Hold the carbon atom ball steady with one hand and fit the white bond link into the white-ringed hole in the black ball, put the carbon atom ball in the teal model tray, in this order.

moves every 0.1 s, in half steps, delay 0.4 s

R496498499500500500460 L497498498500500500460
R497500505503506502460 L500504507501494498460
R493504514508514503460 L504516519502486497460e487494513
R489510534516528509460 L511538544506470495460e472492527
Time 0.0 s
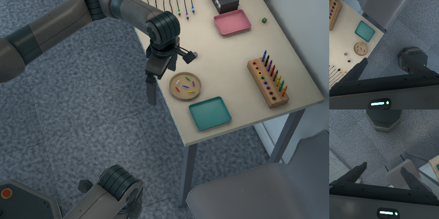C559 R476815354500600500542500591128e416748293 L499817464500600500459500409128e447785521

R483514554524546514460 L519562571508450491460
R479518570530560520462 L526582593511436488460
R477520579534568525500 L530594605512426486464
R474522584535570531500 L531598611511424484500
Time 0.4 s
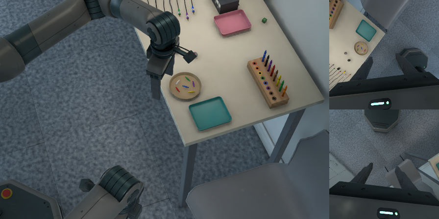C559 R476815355499600502545499590084e417748293 L500818465501600501461501408086e446785522

R474522584534570535500 L531600614511422481500
R474520584533568540500 L533600615510422478500
R476520585532568546500e512554503 L533600615510422475500
R476520585529566549500e513556506 L530604608509422472500
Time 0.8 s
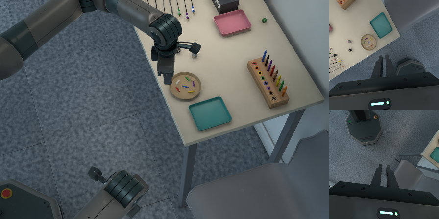C559 R473819367491597521574492567016e418754293 L505833481505600508500508400010e438784528

R477520583527564552500 L527610599508422471500
R475518582526560557500 L522612581505428472500
R476516581524556560500 L517608560504436473500
R476516581525552563500 L511590537503452478500
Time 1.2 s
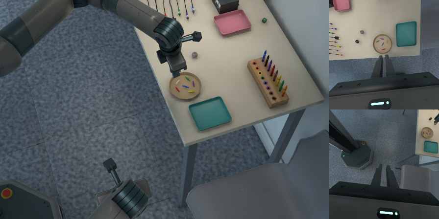C559 R469823382482588545595504531016e420763292 L511851501511598518546511412010e431784533

R477514579522550564500 L505564521503470485500
R481512570518542558500 L502534508501484491500
R484508555515532549500 L499514502
R487506537511520534500
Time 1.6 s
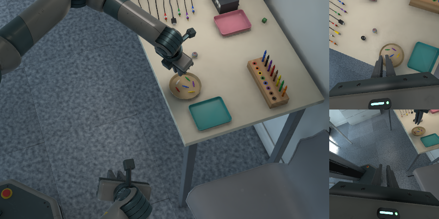C559 R466826396474572564594535500016e422773293 L515870514516595527579504438010e429786534

hold
R495500507
hold
hold
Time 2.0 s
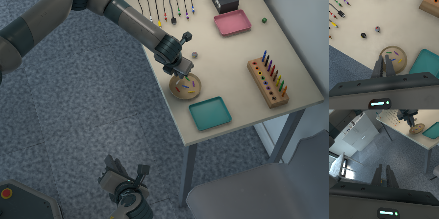C559 R463828408469555578575564484016e423784295 L516877516518594529585500447010e430788534

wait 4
R494496498 L496494499
hold
L496494499
R497496498
hold
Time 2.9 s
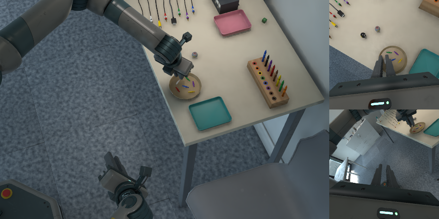C559 R463829409469552579572568484016e423787296 L516877516518594529584500446010e430788534

hold
L498502499
R496498499 L498510499
L498520499
L498528499
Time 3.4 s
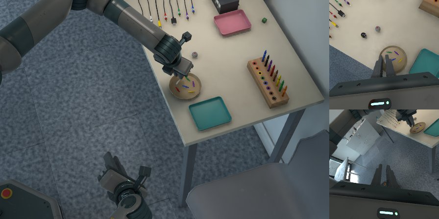C559 R462828409469552579572568484016e423787295 L515876516518594529584500446010e430788534

L498528499
L498524499
L497514501
L497508501
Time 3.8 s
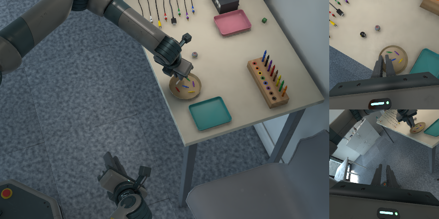C559 R462828409469552579572568484016e423787295 L515879516518594529584500447010e430789533

hold
L498500499
hold
L498498499500500500490
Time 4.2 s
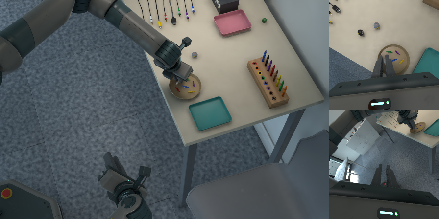C559 R462829409469552579572568484016e423787295 L516883516518594529585500447010e431790533

hold
hold
hold
hold
hold
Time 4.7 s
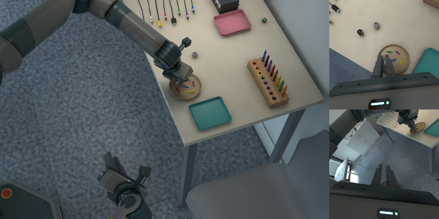C559 R462828409469552579572568484016e423787295 L516884516518594529584500446010e431791533

R495498504501504506500 L498488499
R495500511502506511500 L497476498498502499500
R493502522505510521500 L492452490492502497500
R490506532508514530500 L486430481480504494500
R487506540509518540500 L474410463465508488500
R484506545511518544500e503544524 L459398447449512482500
R484506548510518546500e504546529 L440402425437516479500
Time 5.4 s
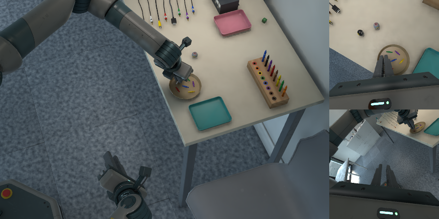C559 R462828410469551580570569483016e423787295 L516883516518594529584500446005e431790533

R484508548509516547500e503550531 L424414409429518476500e379406546
R487508547509514547500e501554534 L409430396425518475500e376422536
R487508544510512548500e500554536 L400442391424518477500e379448528
R488506543510510546500e500552536 L400448395428516477500e388478525
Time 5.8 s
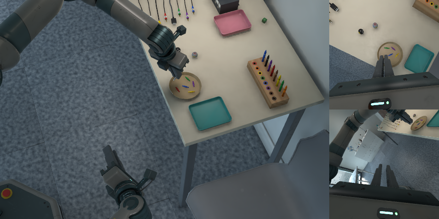C559 R461830416466540585552584481016e423794298 L512869511525596512582486444005e422780539

R488506538508508544500 L406452404434516479500
R490504536506508541500 L411456410439514480500
R489504534506506538500 L417460416444514483500
R490504532507504536500 L419460420445514484500
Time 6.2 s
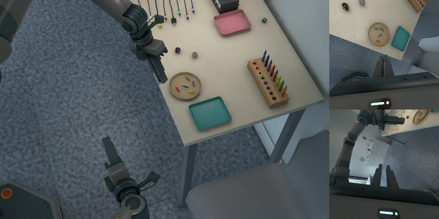C559 R459831424465525590525595483016e423802303 L498857494537588470571453448005e401765546

R490504532508502534500 L419458420445516484500
R490504532507502536500 L416456418444516483500
R490506532507502536500 L412454416442516482500
R489506534507500539500 L413454411442516482500
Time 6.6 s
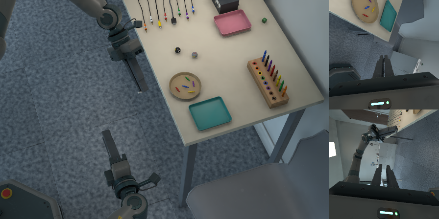C559 R457833431464512592499599486016e423810308 L483850479542567439561429464005e383769549

R491506535507500539500 L417456412445516484500
R492504529506500533500 L439466422457514488500e461610476
R494502520503500524500 L463478438472510491500e481588478
R495500511503500514500 L483490457486506495500e497564483
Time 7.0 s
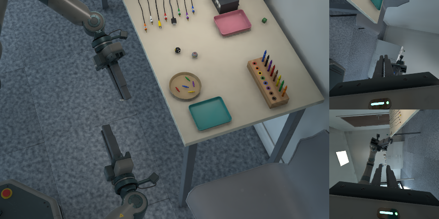C559 R456834437464501593478597490016e422816314 L469843466541540418551416484005e366787550

L495496475e500540490
L498498489e502522494
L498498496
hold
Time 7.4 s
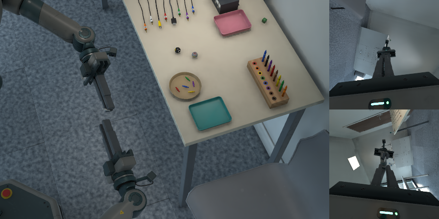C559 R455835442464490593459591494016e421823320 L458837453537514408544410504005e357806546

hold
hold
hold
hold
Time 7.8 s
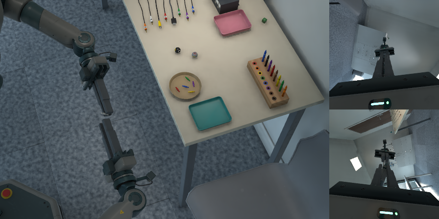C559 R455835442465489593456590494016e420823320 L458837450536511407543410506005e357811545

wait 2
R493496507
R488494518
R484494530
R483494535
R484494530500498500500
R488496521
hold
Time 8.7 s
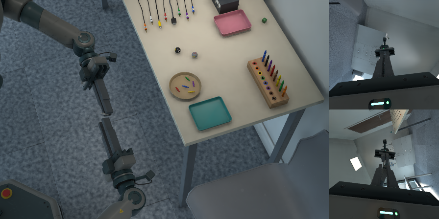C559 R454835443465489593456590494016e420824321 L458837450536511407544410506005e357811545

R495498504
hold
R497498501501500498484
hold
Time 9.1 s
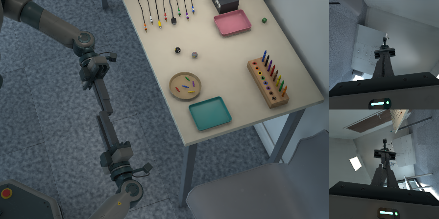C559 R452834449464489593456590494016e421824324 L458837450536511407544410506005e357811545

hold
hold
hold
hold
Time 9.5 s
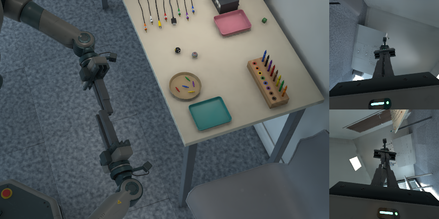C559 R452834450464489593456590494005e421824325 L458837450536511407544410506005e357811545

L497498498500500500515
hold
hold
hold
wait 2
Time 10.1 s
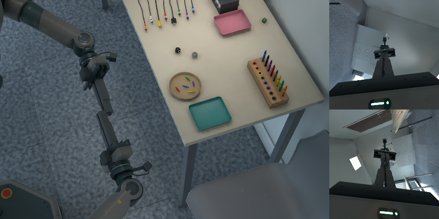C559 R452834450464488592457590494005e421824325 L458837450536511407543410506005e357811545

L496496509
L494496520500500500520e487512494
L497498544503500507500e481514492
L506504565507498515500e487498498
L527514589514496529500e513462513
L549524606521492544500e546434524
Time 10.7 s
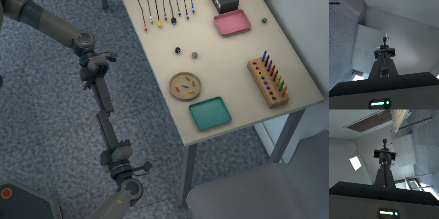C559 R452834450464488592457590494005e421824325 L458837451536511407544410506020e357811545

L568530620528488555500e577400533
L580532628533482561500e595384531
L583534630536478564500e602382524
L585532631536474564500
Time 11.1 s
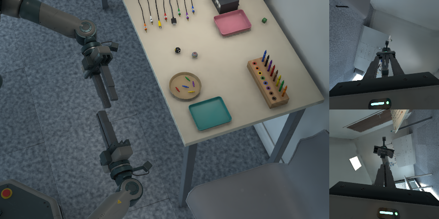C559 R452834450464488592457590494005e421824325 L459838460536518408550414503040e355810545

L584532633536470561500
L585532634537466559500
L584534635539462556500
L584532635541460553500
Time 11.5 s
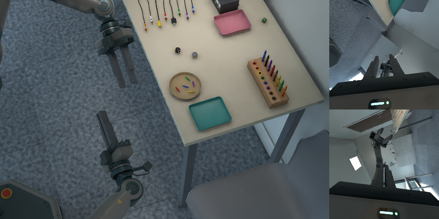C559 R452834450464488592457590494005e421824325 L472844482532545417577436495040e368793550

L583532637544456549500e621488476
L582530639543454547500
L582530639545452543500
L579534636548450540500
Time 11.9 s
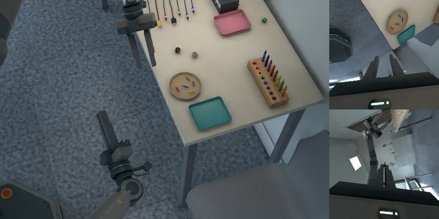C559 R452834450464488592457590494005e421824325 L488850508524574437596471503040e387779550

L569552622551448535500
L556570606550448529500
L536584578546454524500
L522586554538464519500
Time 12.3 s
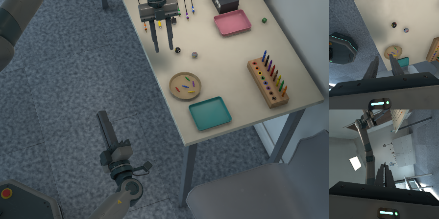C559 R452834450464488593457590494005e421824325 L503856531514592462597495524040e407777545

L510566531526476511500
L504542515517488504500
hold
hold
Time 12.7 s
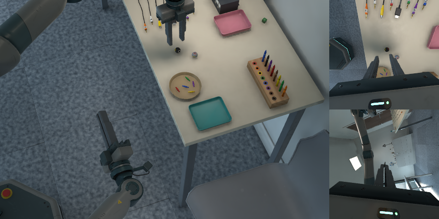C559 R452834450464488592457590494005e421824325 L512868548503599490586502550040e426783536

hold
hold
hold
hold
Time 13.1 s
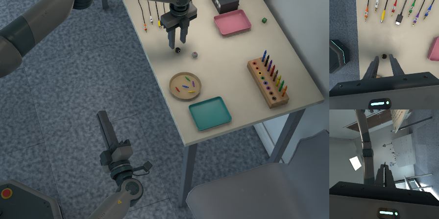C559 R452834450464488592457590494005e421824325 L513875551500600499582500557040e432786533

hold
L496506499500498500495
L496518499
L497530498502496501500
L498538499
L498534499
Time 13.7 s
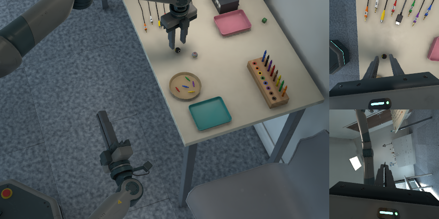C559 R452834450464488592457590494005e421824325 L513876551500600500582500557040e432786533

L497528501
L497516498
L497506498
hold
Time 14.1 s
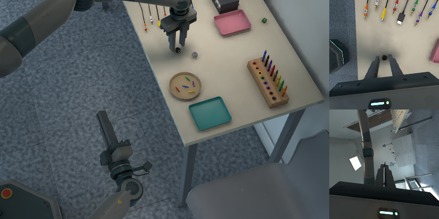C559 R452834450464488592457590494005e421824325 L513880551500600500581500558035e433788531

hold
L498496499500500500465
hold
hold
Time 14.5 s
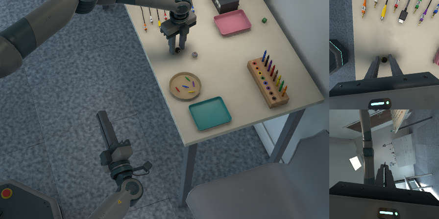C559 R452834450464488592457590494005e421824325 L513884551499600500581500559035e434789531

hold
hold
hold
L497488498
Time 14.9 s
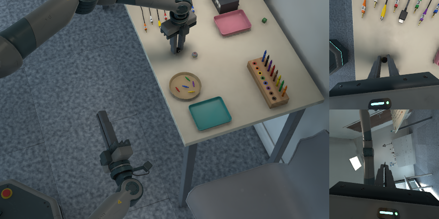C559 R452834450464488592457590494005e421824325 L513884551499600500581500558022e435789530

L495476497
L491454489497508498500
L485432475491518499500
L477410455485534497500
L468398434481548496500
L459406411477560494500
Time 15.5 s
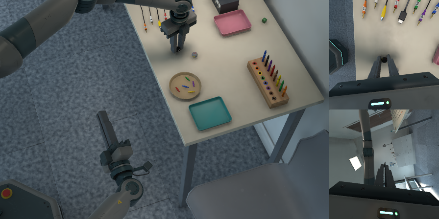C559 R452834450464488592457590494005e421824325 L513882551500600500581500558022e434789531

L451420391474566492500
L443442374472568488500
L439456363471568485500
L436464357472568484500e450488524
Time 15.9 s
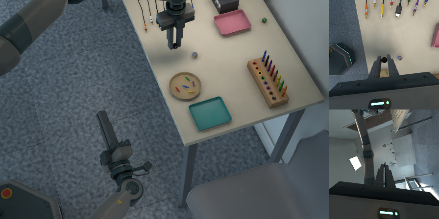C559 R452834450464488592457590494005e421824325 L510868543501600492592502540022e427783536

L435466354472568481500e456494518
L435468354471566478500e460500516
L435470354471566478500e465498512
L435470354472564474500
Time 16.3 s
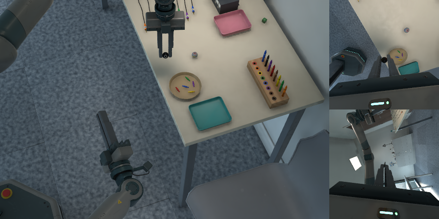C559 R452834450464488592457590494005e421824325 L501859522502597478600498502022e416778541

L435468354472564471500
L435468354474562467500
L434466355472562466500
L434466355473560462500
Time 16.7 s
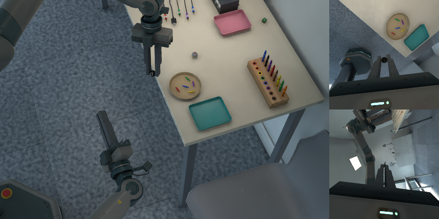C559 R452834450464488592457590494005e421824325 L490854498503593462592483465022e407777545

L435466358473558462500
L436466371476550464500e493512503
L436468391480542469500
L443470424484528477500
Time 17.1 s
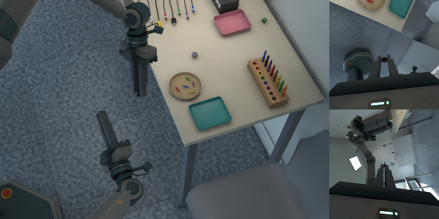C559 R452834450464488592457590494005e421824325 L480849474503585448568460439022e403776546

L450474453490518486500
L464480478
L478488490
L488494497
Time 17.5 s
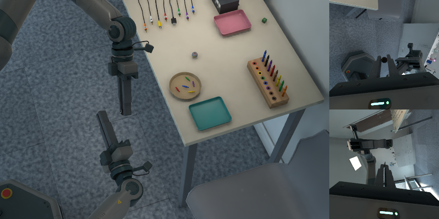C559 R452834450464488592457590494005e421824325 L469843453504577437539441430022e400777547

hold
hold
hold
hold
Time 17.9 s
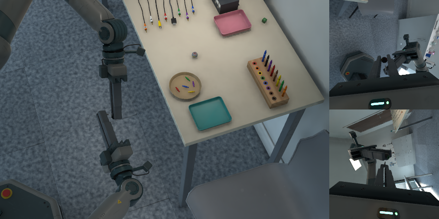C559 R452834450464488592457590494005e421824325 L464841449503575434533437430022e397777548

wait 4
R498498499500502500500
R500500500
R503502499497502501500
R504502501
R506502502
R506502502
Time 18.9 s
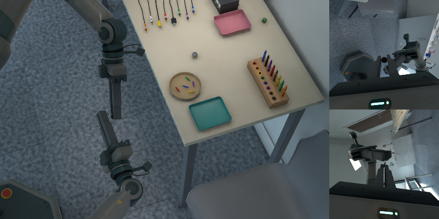C559 R452834450464488593457590495005e421824325 L463841449503575434533437430022e397777548

hold
R501500498
L497496498
hold
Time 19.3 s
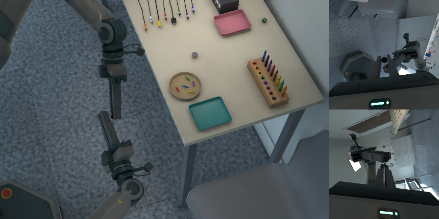C559 R453835450465489593456590494005e421824325 L463841449503575434533437430022e397777548

R498498499
hold
hold
hold
R500498500
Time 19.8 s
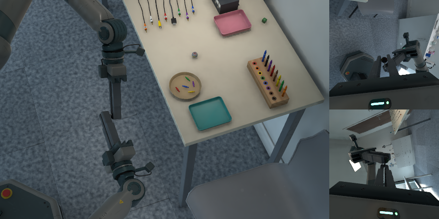C559 R454835450465489593456590494005e421824326 L463841449503575434533437430022e397777548

R503500499
R506502499
R506502499
R506502499
R506502499500502500500
hold
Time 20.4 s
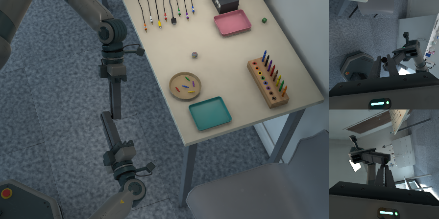C559 R455836450465489593456590494005e421824327 L463841449503575434533437430022e397777548

hold
R498498499
R494496498
R491496499
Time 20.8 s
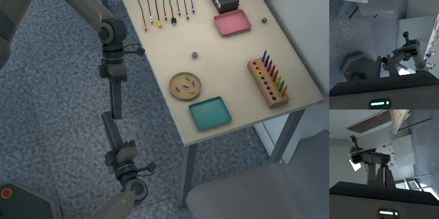C559 R455836450464489593457590494005e421824328 L464841449504575435533437430022e397777548

R489494498
hold
hold
hold
hold
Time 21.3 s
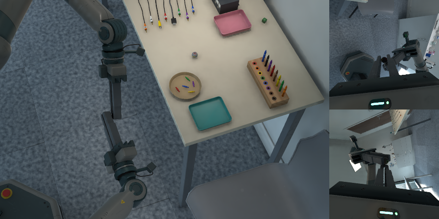C559 R455836450465489593456590494005e421824327 L463841449503575434533437429022e397777548

hold
R494496498501500498515
hold
R496498499
hold
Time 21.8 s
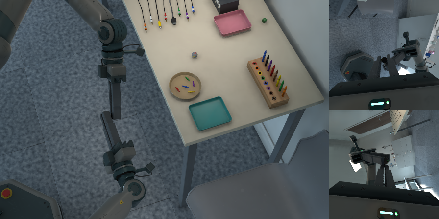C559 R455836450466489593456590494005e421824326 L463840449503575434533437430022e397777548

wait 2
R500498490
R501498477 L498498499
R506498448 L502494504
R508498421 L510492510503500499500
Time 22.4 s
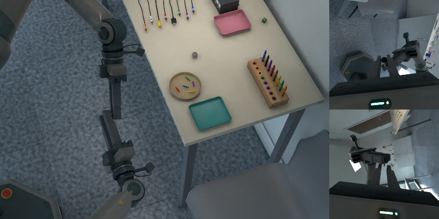C559 R454836450465489593457590494020e421824326 L463841449503575434533437430022e397777548

R510496400e495488433 L534494521507500500500
R509496395 L560502529513500499500
R506496417 L594516540522500500500
R501498445 L618528547528500502500
